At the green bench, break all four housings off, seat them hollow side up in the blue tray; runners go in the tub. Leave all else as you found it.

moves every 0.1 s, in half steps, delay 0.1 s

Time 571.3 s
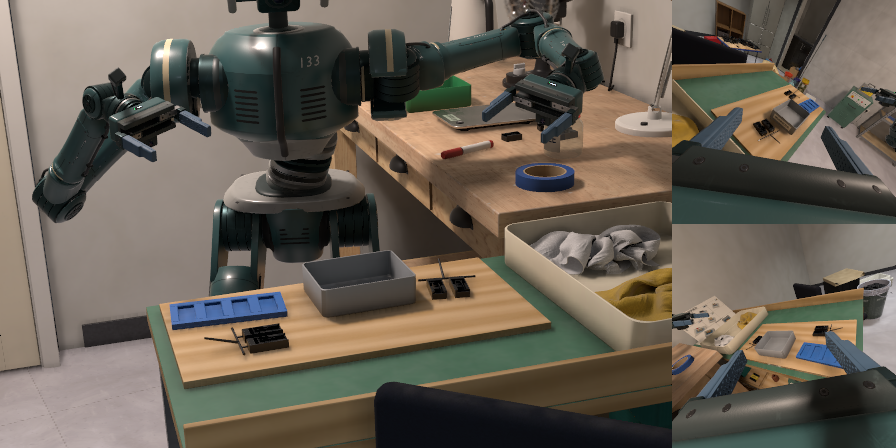C520 R427627713571523433430514430110e353670786 L568627715432528432427482566110e596608828

hold
B501499501
B502496504
B504491507
B506487511
B508483514
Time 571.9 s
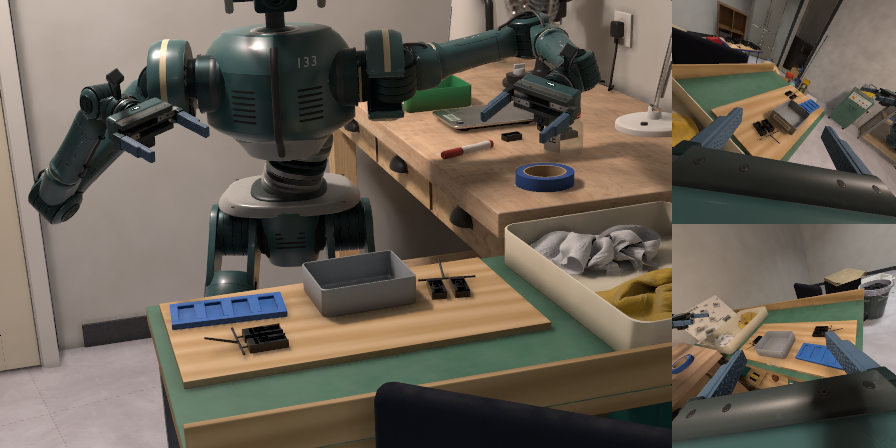C520 R426627711572523434431514429110e351670783 L567627716433528431426482565110e594608828

B510480517
B512476520
B514473523
B516471526
B517469528
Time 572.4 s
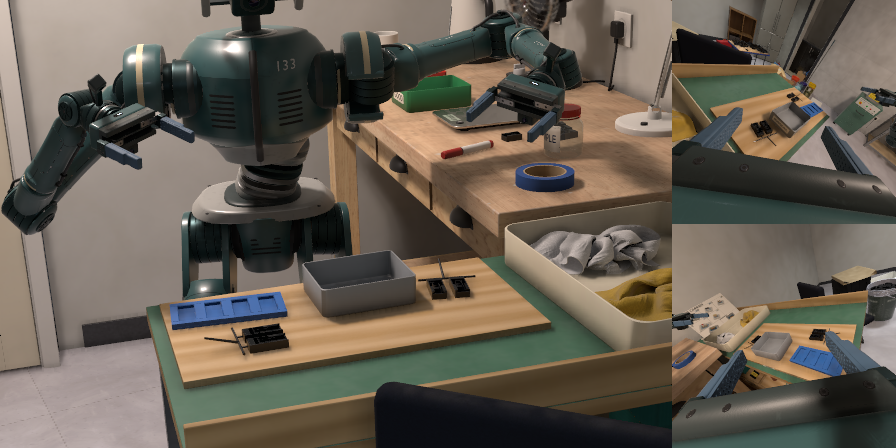C520 R422627702577523440437514424110e342670769 L561627717439528426421482559110e581608831

B517466529
B518465530
B519464531
B519463531
B519463532
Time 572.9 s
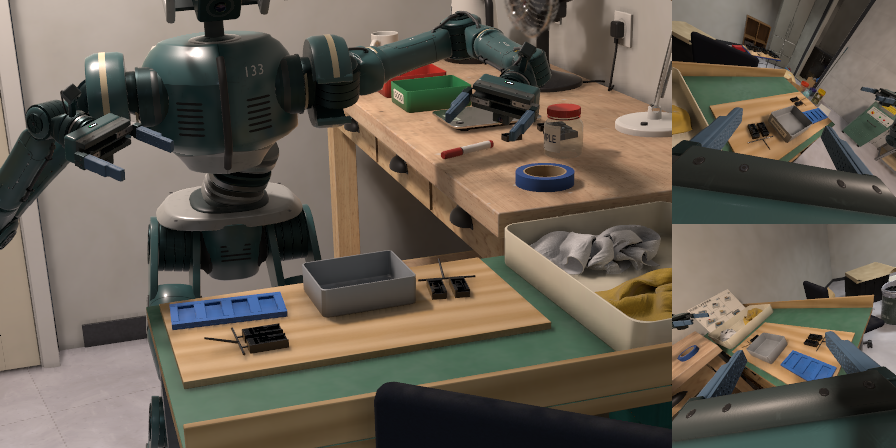C520 R416627685584523450447514417110e327670740 L552627718449528419414482548110e555608834

B519464532
B519465531
B518466529
B517468528
B515470526
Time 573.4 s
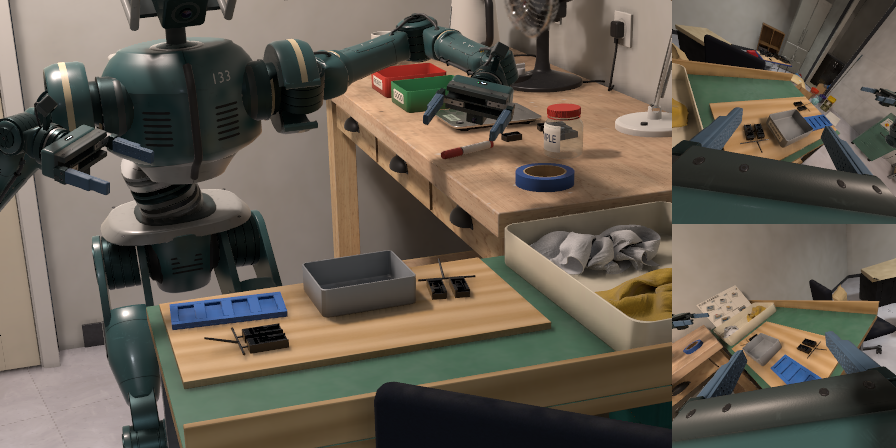C520 R412627671589523460456514411110e319670718 L545627719458528414410482539110e537608834

B514472524
B513475521
B511479518
B509483515
B507486512
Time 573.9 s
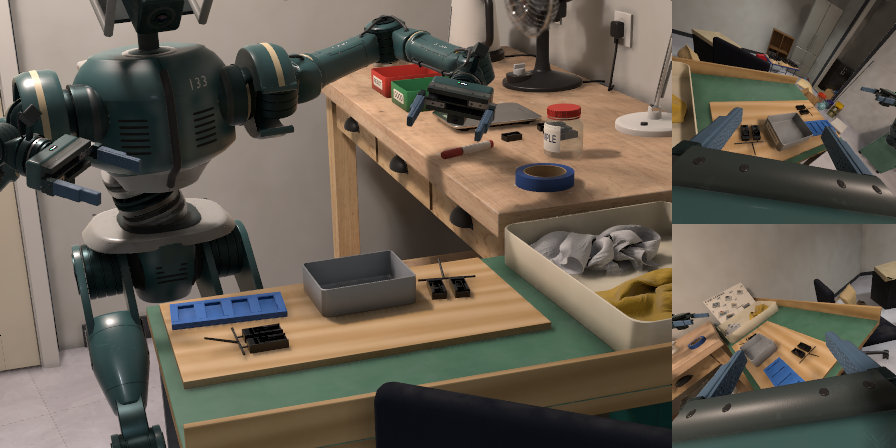C520 R410627660592523467464514408110e313670698 L539627718465528411407482531110e520608833

B505490509
B503494505
hold
hold
R515508491501494506460 L487504487503504499460
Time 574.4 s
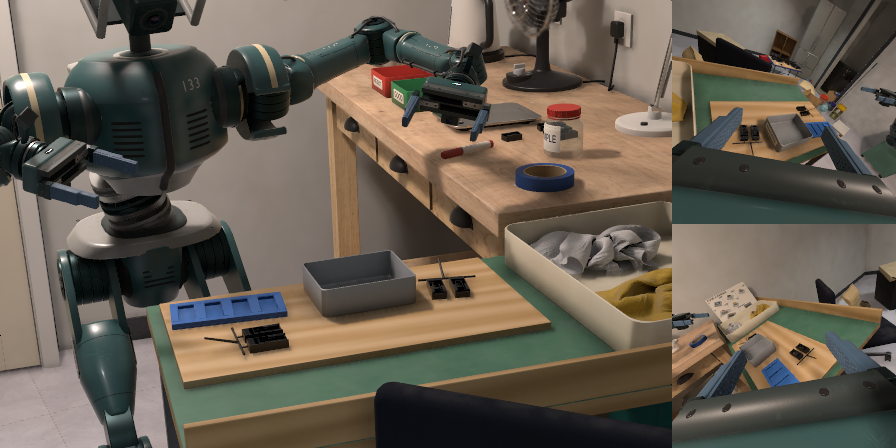C520 R410627657592523469466514407110e312670692 L537627718467528410406482529110e515608832

R530520479502488511460 L469508470505510496460
R545538467501480517460 L451514451509518494460
R553554463500474522460 L438520438512524493460
R556566462498472525460 L432526432513526492460
R553574463498470525460 L430530431511526490460
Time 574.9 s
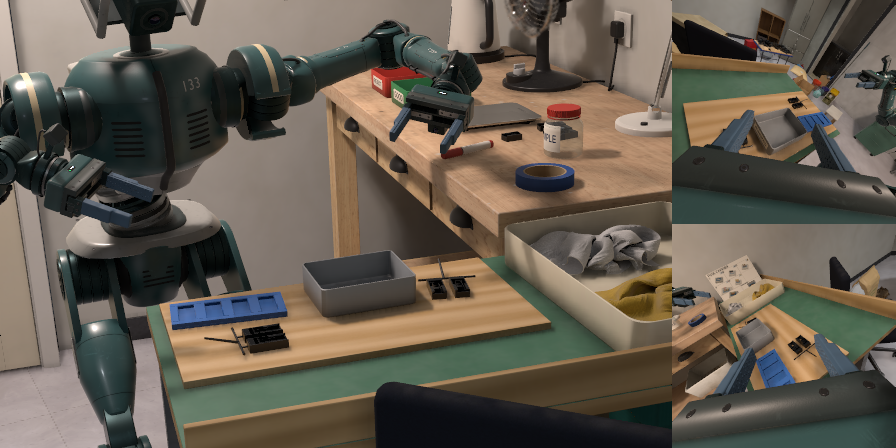C520 R421637649592536485480511403077e318666682 L525630706455536418411484542076e522609824

R549576465498470525460 L431534434509524489460
R548576467495472526460 L434536436509524489465
R545578467491472525460 L434538436509526489500
R544578469492472523500e565496473 L436540437510526488500
R543578471492472523500 L436540437509526487500
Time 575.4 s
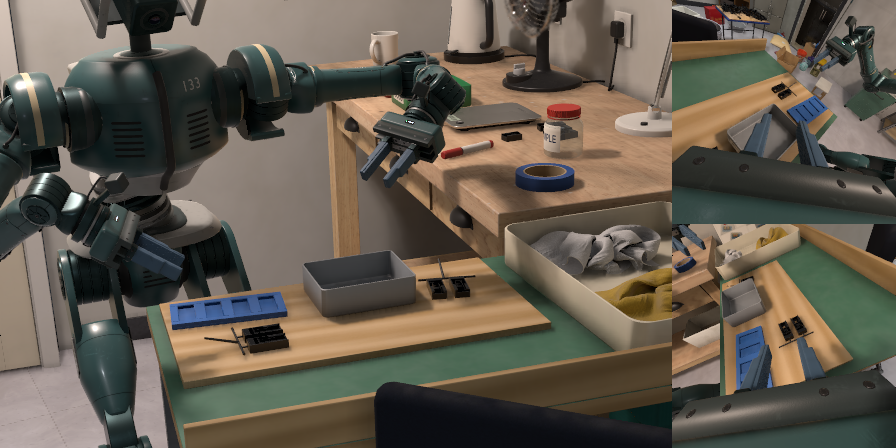C520 R434658640581557508507505400032e333664672 L506640688442548435422488561031e534622801

R540576471490474522500 L436542437506526487500e511538395
R530564479489480517500 L436544437506526487500
R519546489492486512500 L438544438506524487500
R509524494 L439546439506524487500
R502506497499498502500 L439546439504526486500
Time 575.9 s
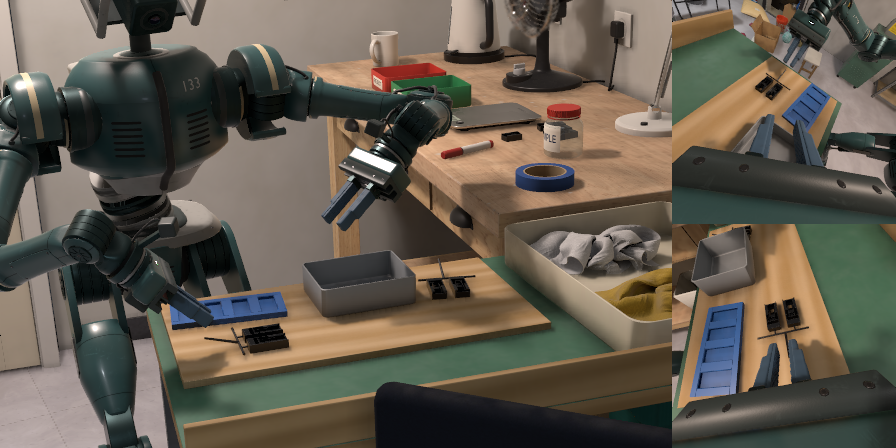C520 R443675635568571519526501403015e349662667 L487653668434561456439492579028e536634766

L439548439503526485500
L441548440503524485500
L443550441503524485500
L444552443501524487500
L448556445500524486500
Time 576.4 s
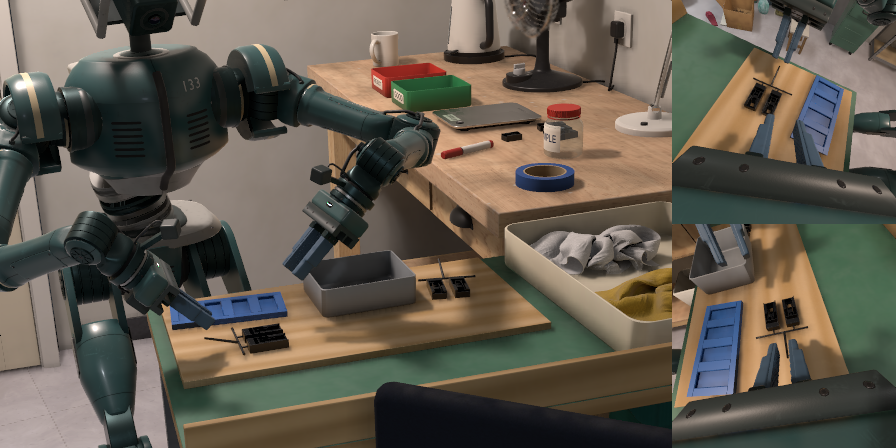C520 R443675635568571519526500404015e349661666 L470667652435571474460497592028e524639739

L452556450500524486500
L462546463499518490500
L478536479500512493500
L491520492
L497506498498502499500
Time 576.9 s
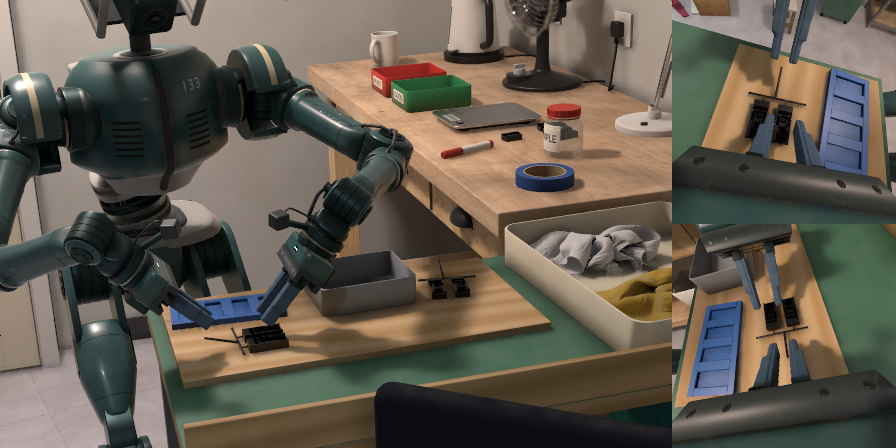C520 R443675635568571519526500404015e349661666 L461678643438577484474499597028e514640726

hold
hold
R503512502 L497502501500498500500
R508524503 L494506501500496500500
R512528503 L494508501
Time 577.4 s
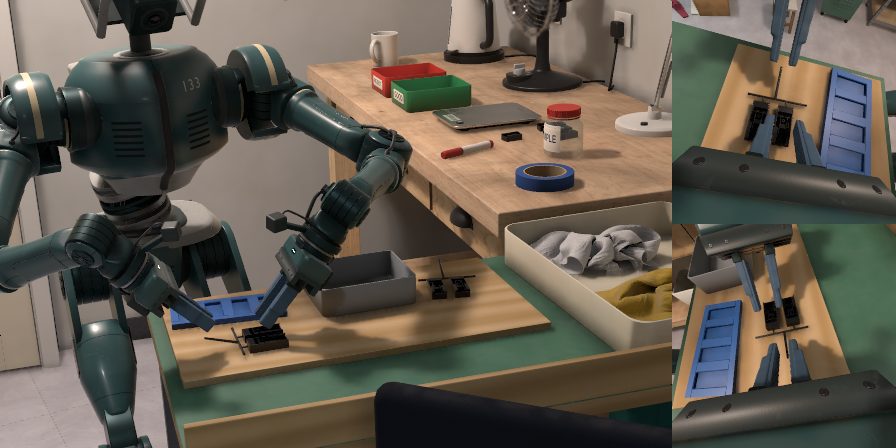C520 R443677635568571519526500404015e349662667 L461679643438577483474500596028e513641726

R512526503 L496508500499498502500
R508524503502500501500 L496510500
R506520502 L496512500
R506516502 L494514498
R504512500 L497512498
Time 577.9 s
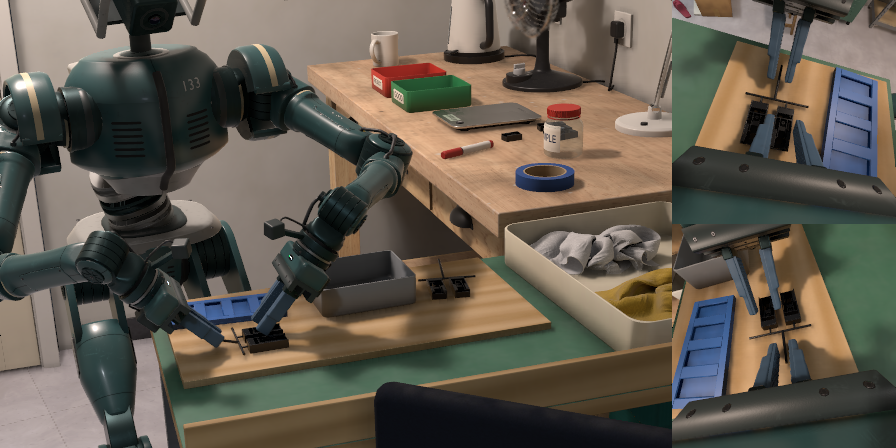C520 R446684636568571519526501404015e351664668 L459682643438576482472500596028e513643726

R503506499 L498506499
hold
hold
R500500500500500500485 L500500500500500500472
hold
hold
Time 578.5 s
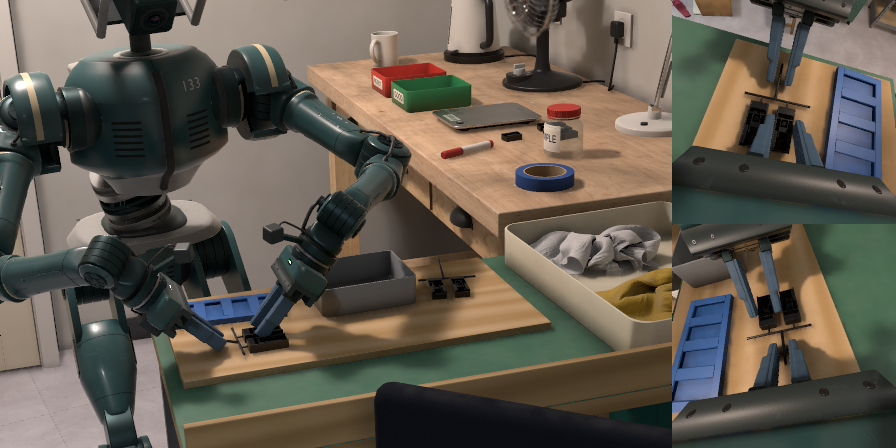C520 R447685636568571519526501404014e351665668 L459683643438576482472500596025e513643726

hold
L500500500500498500500
L499500502501492498500
L501500503501484498500
L504500505498480499500
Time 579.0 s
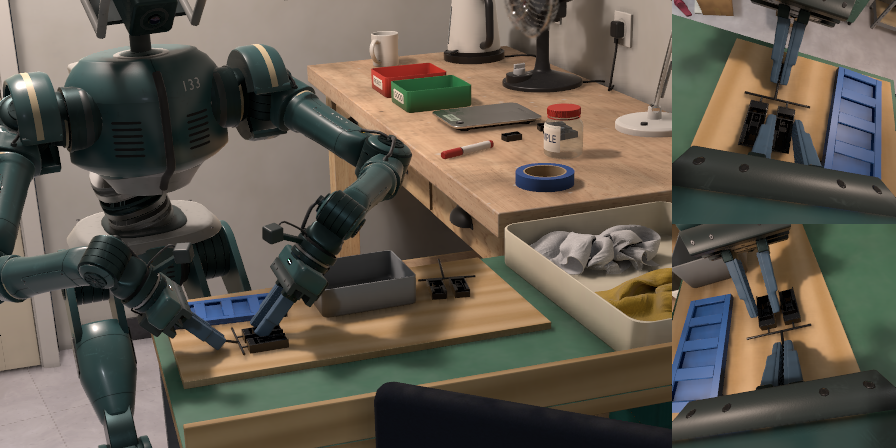C520 R447685636568571519526501404003e351665668 L459682643438576481470500595024e513643726

L507500507500484500500e520494520
L505500503500490500500
R500500500
hold
hold
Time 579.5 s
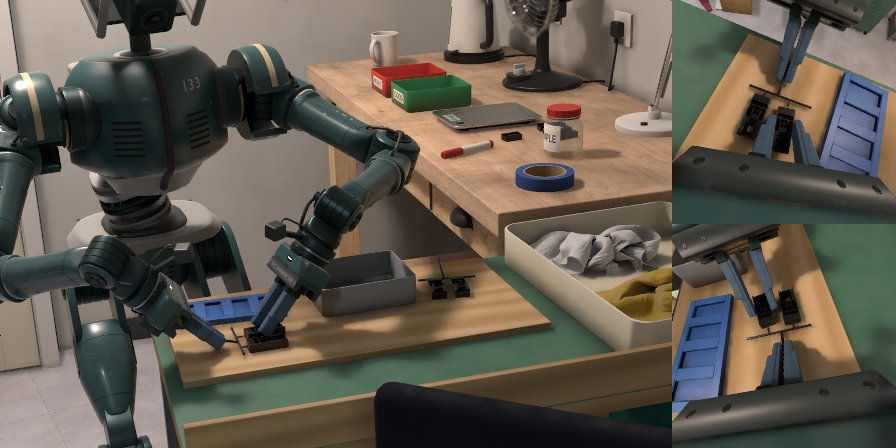C520 R447685636568571519526501404003e351665668 L460682644441576473459501591024e517642730

L501488503500496500500
L500478504501490498500
L490478508502480497500
L478484512502470497500
L473488516501464498500
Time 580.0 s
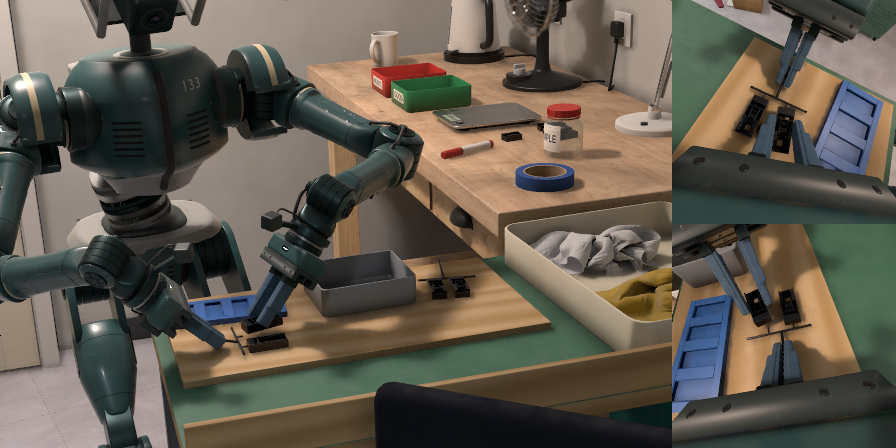C520 R447685636568571519526501404003e351665668 L458678645446577467449500586024e519640732

L470492516501464498500
L470494516502464497500
L470494516502464497500
L472496518501464498500
L472498518501464498500
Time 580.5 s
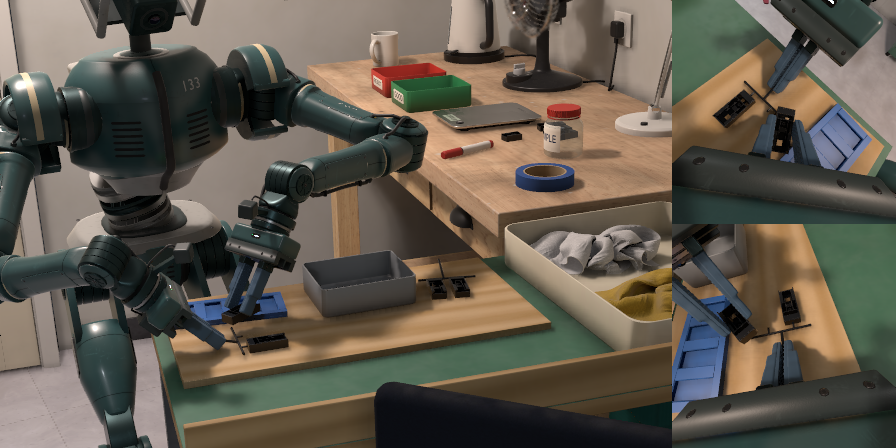C520 R446685636568571519526501404003e351665668 L450676650460578452423501564024e522637734

L469498518502462497500
L469496518502462497500
L472496518501464498500
L474498519503464499500
L471500519503464499500
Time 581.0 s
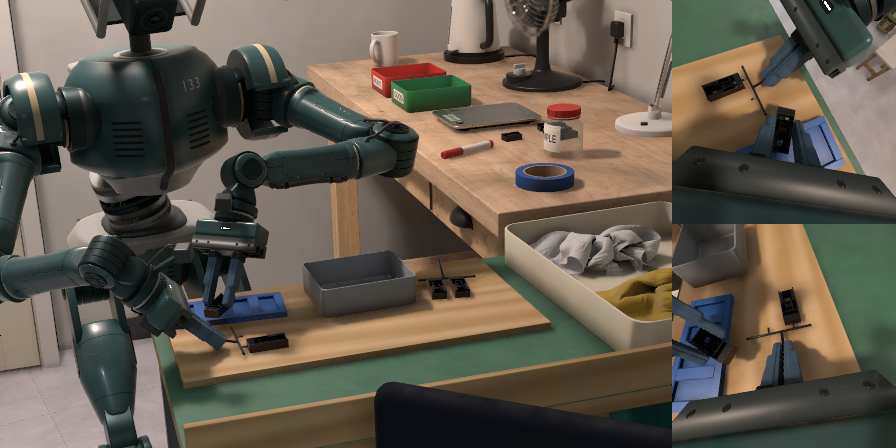C520 R447685636568571519526501404003e351665668 L442675655479579443406500534024e517638728

L470500521501464498500
L470500521501464498500
L471502519501464498500
L471504519501464498500
L472506518501466498500
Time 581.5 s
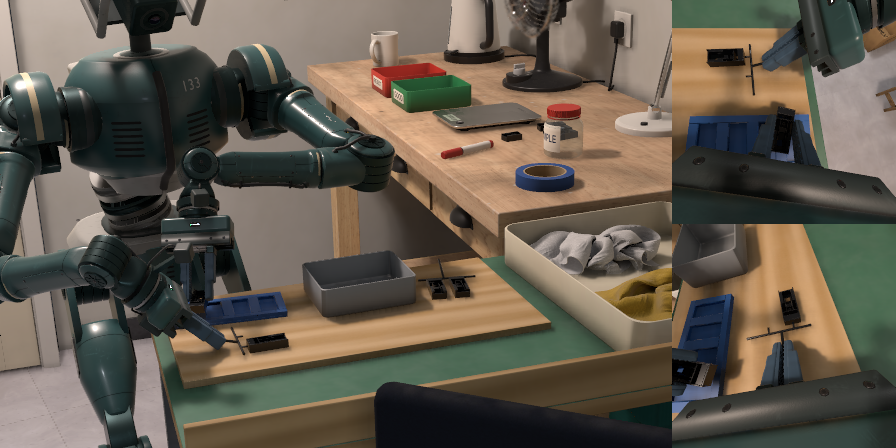C520 R447685636568571519526501404003e351665668 L433675661499580440400500501024e506640719

L481508511501474498500e461502475
L490510505500482500500e475494484
L496506502500490500500e487494491
hold
hold
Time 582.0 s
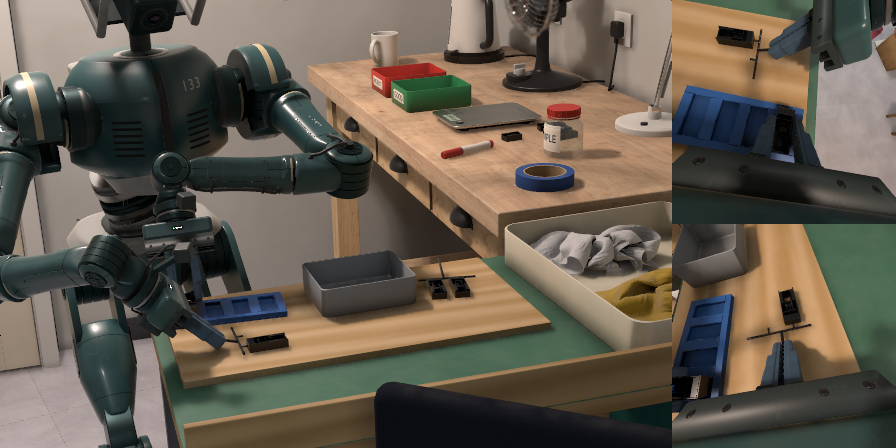C520 R447685636568571519526501404003e351664668 L429677663511581442402500482024e497641713

L500500500
hold
L496504500
L493508500497498501500
L493510500
L494510501498498499500
L497510501
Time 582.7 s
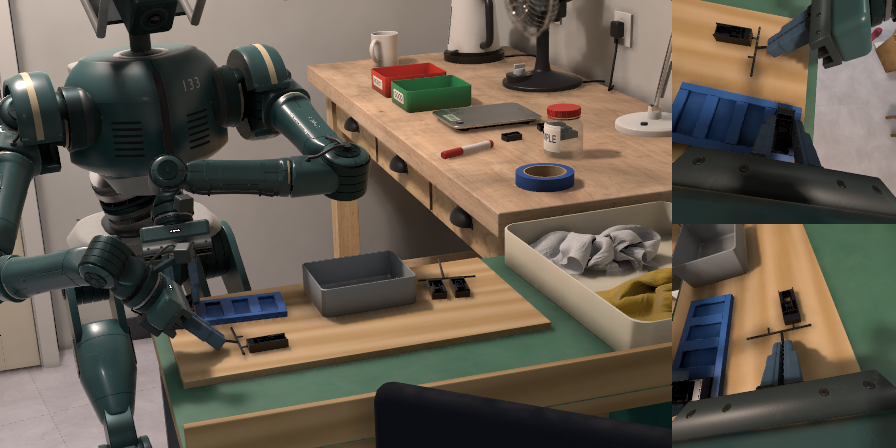C520 R447685636568571519526501404003e351665668 L428679663511580441402500482024e496642713

L500508500
L501510498500502500500
L499510497498502499500
L499512497492500497500e504492498
L501514498487500499500e503480495
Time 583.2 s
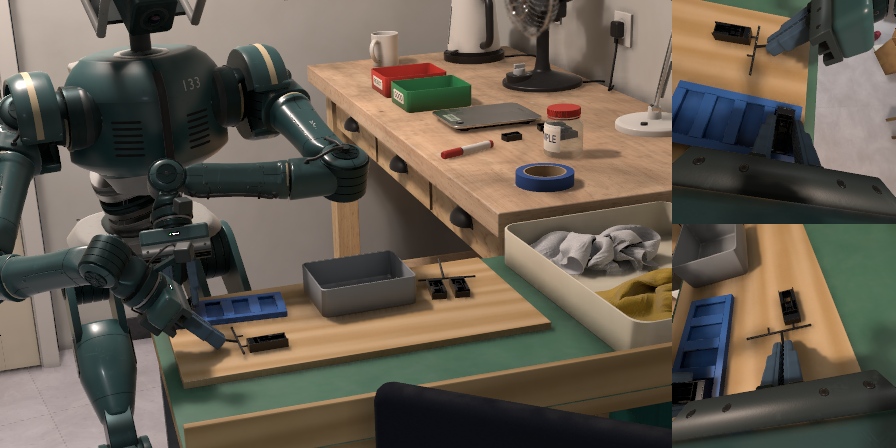C520 R447685636568571519526501404003e351664668 L428680663512579439402500481024e495643713

L501514498491500499500e502486497
L499514497498500499500
hold
hold
L500504500506500502500
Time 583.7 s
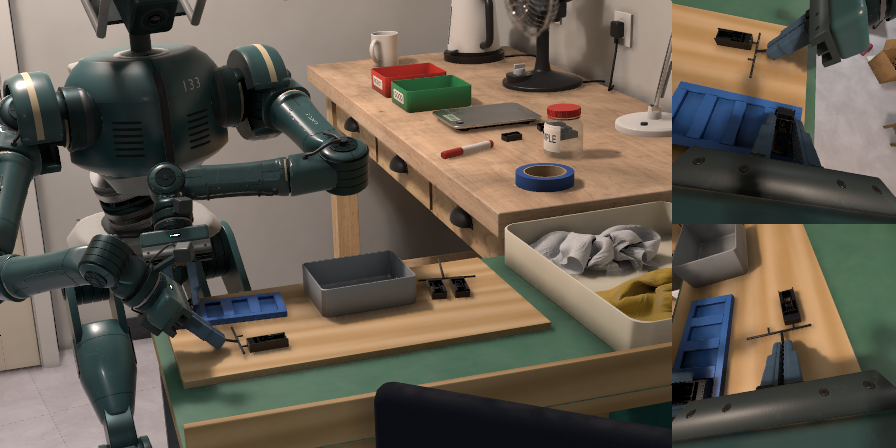C520 R447685636568571519526501404003e351665668 L428680663512574434402500481024e496639712

L500496500511500505500
L500492500516502508500
L501490503516502508500
L501494503511502505500
hold
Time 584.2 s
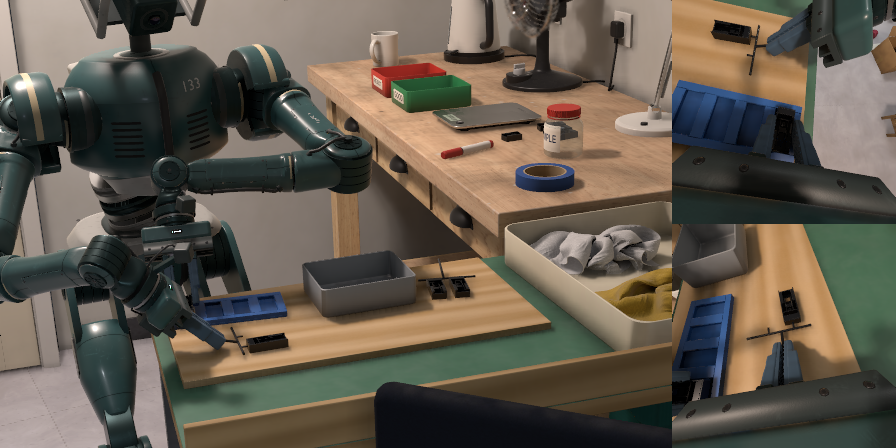C520 R447685636568571519526501404003e351665668 L428678664508581442402497482024e497638713

hold
L501506498494498498500
L501510498489498498500
L500508500491500499500
L501506498493500500500
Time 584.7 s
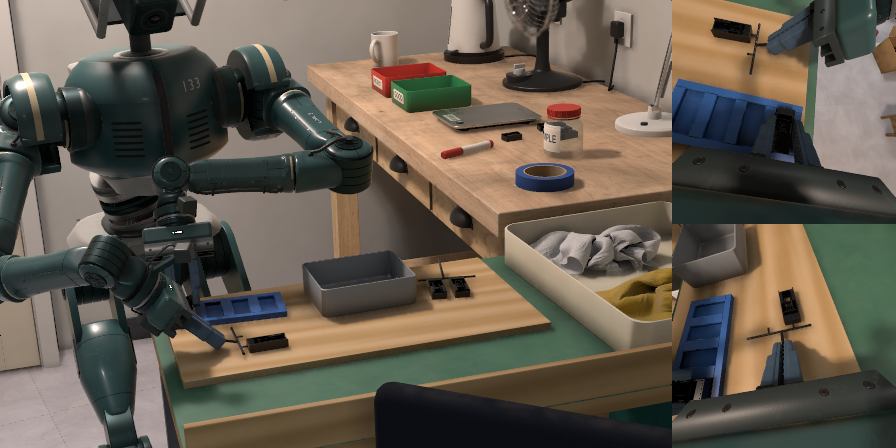C520 R447685636568571519526501404003e351665668 L428679663509579440402497482024e497639713

L501506498489500498500
L500504500486500496500
L500502500489500498500
hold
L500500500
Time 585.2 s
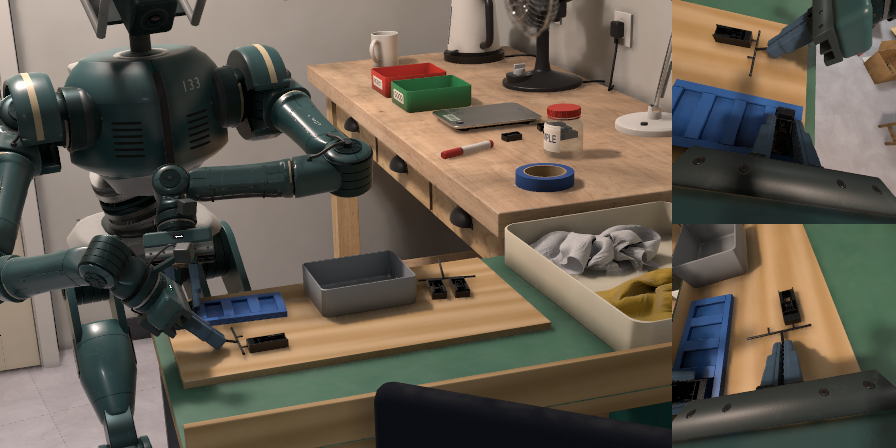C520 R447685636568571519526501404003e351665668 L428681663510573433402497482024e497640713

hold
L500500500500500500510
L500500500
hold
hold
L500498500
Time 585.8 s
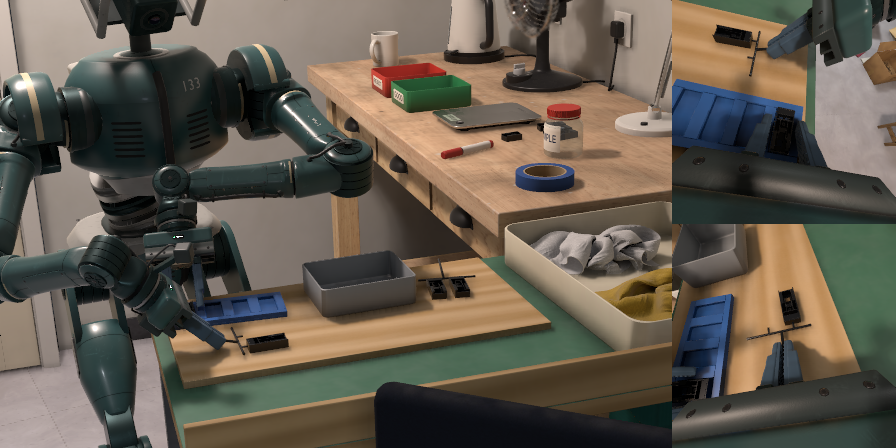C520 R447685636568571519526501404003e351665668 L428681663510573432402496482034e497640713

L501484503500504500500
L503472502502508501500
L515476491502518501500
L523486479503530499500
L529492474503536499500
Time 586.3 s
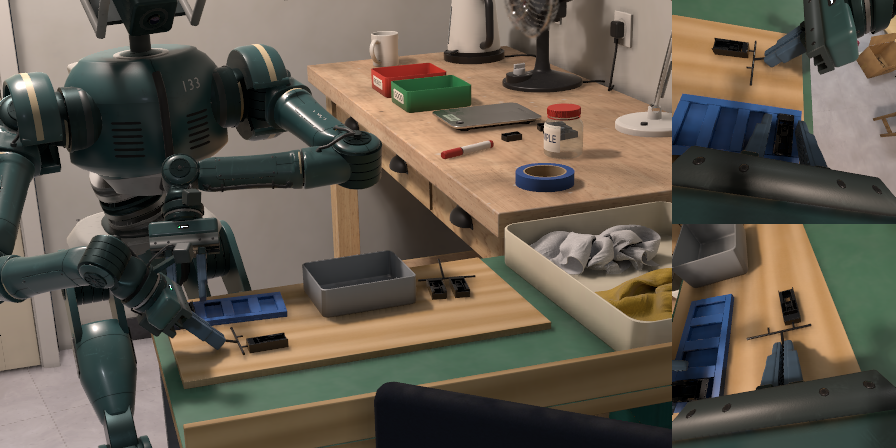C520 R446685636568571519526501404003e351665668 L430676662503574432400497493034e501638715

L530494472502536501500
L530496472502536501500e550476537
L529496474502536501500e542474534
L529498474502536501500e538480534
R500500500 L529498474502536501500e531482530
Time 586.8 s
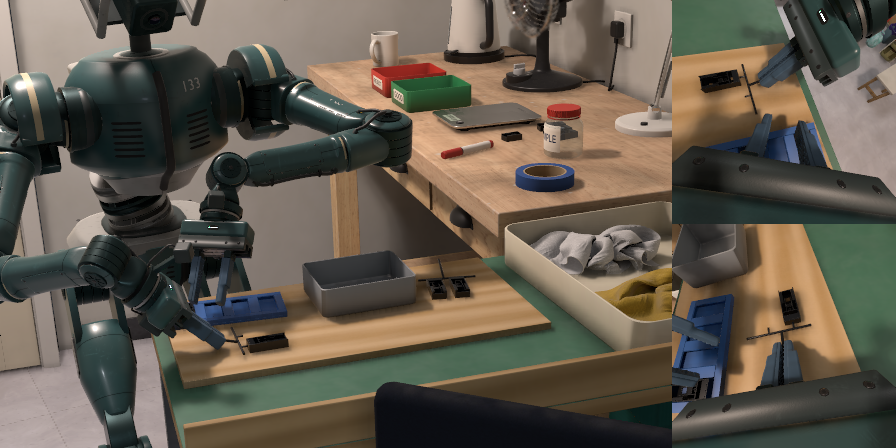C520 R447685636568571519526501404003e351665668 L438674655480574436404498527034e515631724

L531500475503536499500e522478521
L531500475503538499500
L531498475500538500500
L531500475500538500500
L528500475500538500500
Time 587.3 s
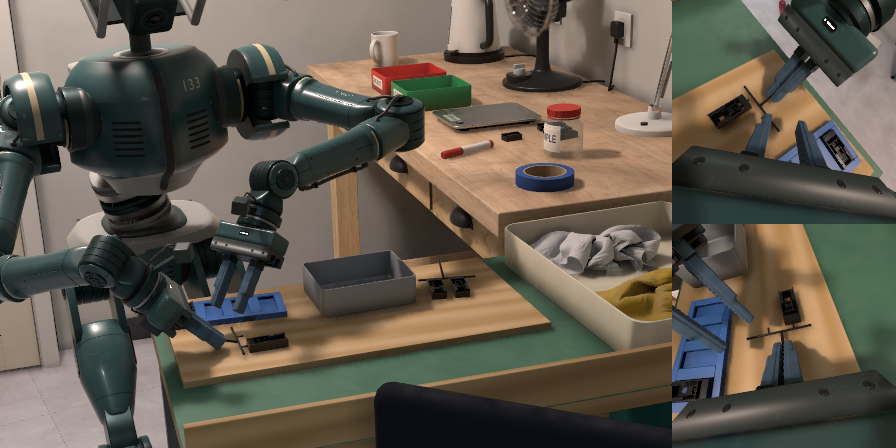C520 R447685636568571519526501404003e351665668 L447674647461575447419498558034e521627730

L528500475500538500500
L530500476500538500500
L530502476500538500500
L529502478500538500500
L530504476500538500500
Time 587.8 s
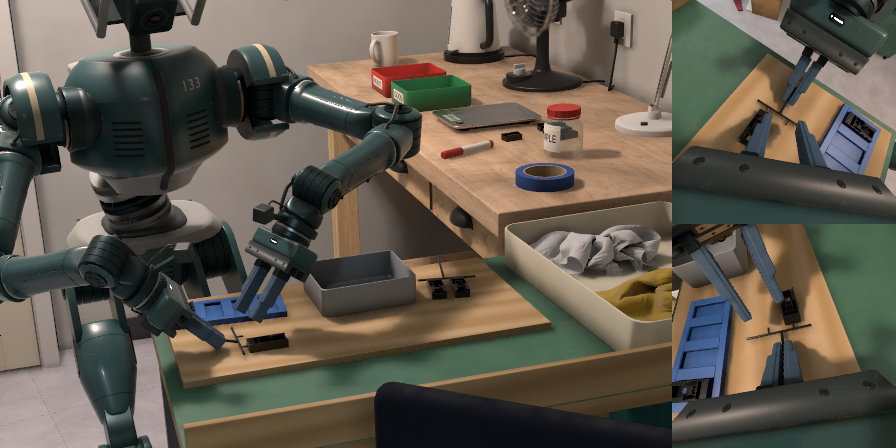C520 R447685636568571519526501404003e351665668 L457675640445576466446499584034e518631728

L528506475498536499500
L527508477498534499500
L520510484498528499500
L512510489497518501500
L506506494498508499500
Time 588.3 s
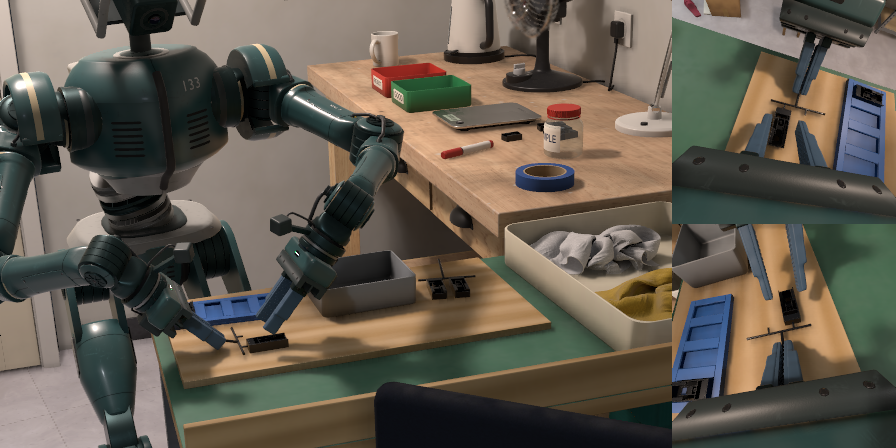C520 R447685636568571519526501404003e351665668 L463677635439577481470500595034e510633720

L501502498
L500500500500500500500
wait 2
L496508500
L493516500
L493518500
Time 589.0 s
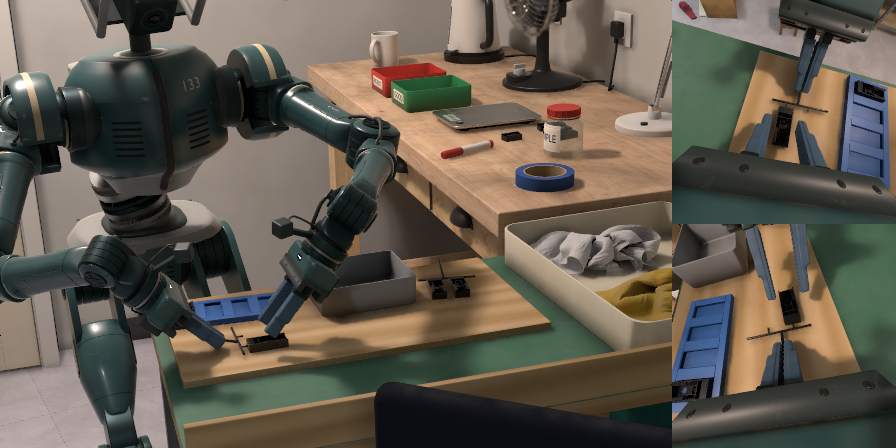C520 R447685636568571519526501404003e351665668 L463678634438576482472500596034e508634719

L494516498
L494514498
L496512500
hold
hold
